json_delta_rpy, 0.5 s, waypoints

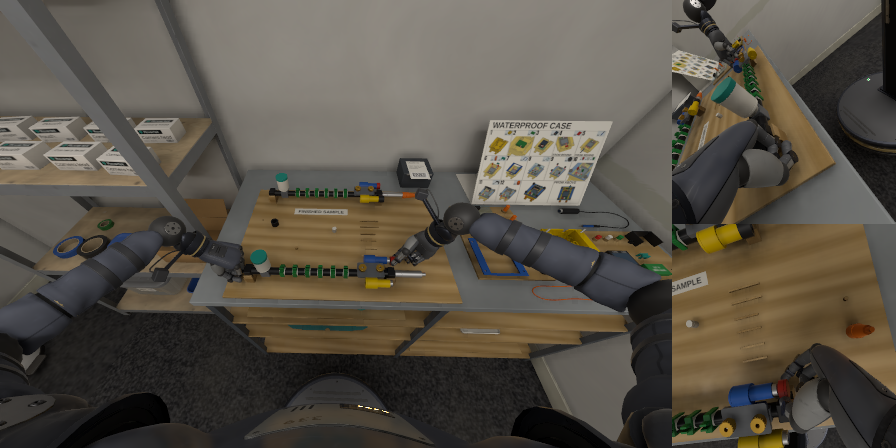R 469 -150 66, -35 74 -58, 57 -32 -76, 6, tips 5 36 119, 15 69 124, 7 45 63, -10 43 56, -22 42 51. L 430 307 17, 0 0 -100, 0 100 0, 0, tips 35 -65 102, 21 -42 64, 5 -41 64, -10 -37 59, -22 -37 55. Base. Head 2 50. Camera 127 2 631, 64 2 -77, 3 -100 0

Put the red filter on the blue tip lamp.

{"right": {"position": {"x": 0.2, "y": 8.3, "z": -0.3}, "rotation": {"roll": 0.3, "pitch": 0.0, "yaw": 0.2}, "grip": 0.00, "thumb": {"thumb_x": 5.0, "thumb_y": 12.1, "thumb_z": -4.1}, "index": {"index_x": 1.6, "index_y": -12.9, "index_z": -2.9}, "middle": {"middle_x": 0.0, "middle_y": 0.0, "middle_z": 0.3}, "ring": {"ring_x": 0.3, "ring_y": -0.1, "ring_z": 0.0}, "little": {"little_x": 0.3, "little_y": 0.0, "little_z": 0.0}}, "left": {"position": {"x": 0.0, "y": 0.0, "z": -0.1}, "thumb": {"thumb_x": -0.1, "thumb_y": -1.1, "thumb_z": -0.1}, "index": {"index_x": 0.0, "index_y": 0.2, "index_z": -0.1}, "middle": {"middle_x": 0.0, "middle_y": -0.1, "middle_z": 0.0}, "ring": {"ring_x": 0.0, "ring_y": -0.1, "ring_z": 0.0}, "little": {"little_x": 0.6, "little_y": -0.3, "little_z": 0.1}}, "head": {"pan": 0.1, "tilt": 0.0}}
